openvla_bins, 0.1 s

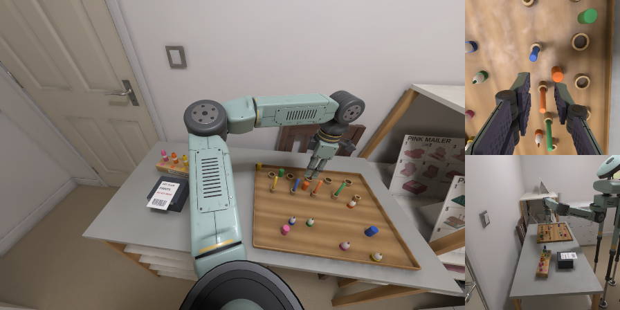R 293 55 577, -1 74 67, 28 -64 71, 28. Base. Camera 581, 0 -74 -67

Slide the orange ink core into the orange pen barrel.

138 132 129 128 128 128 59 128 128 128
